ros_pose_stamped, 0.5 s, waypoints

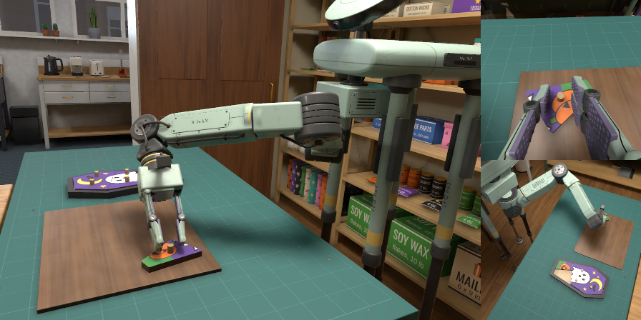R 692 340 50, -13 76 -64, 99 17 0, 31. Base. Camera 710 969 393, -22 -93 -29, -98 22 5
pose: {position: {x: 0.6915, y: 0.3401, z: 0.0497}, orientation: {x: -0.583, y: -0.692, z: -0.274, w: 0.326}}
gripper: {position: 0.0308}
base: {forward: 0.0000, left: 0.0000, turn_left: 0.000}

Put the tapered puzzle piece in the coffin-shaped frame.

pose: {position: {x: 0.6913, y: 0.3401, z: 0.0500}, orientation: {x: -0.583, y: -0.694, z: -0.273, w: 0.322}}
gripper: {position: 0.0000}
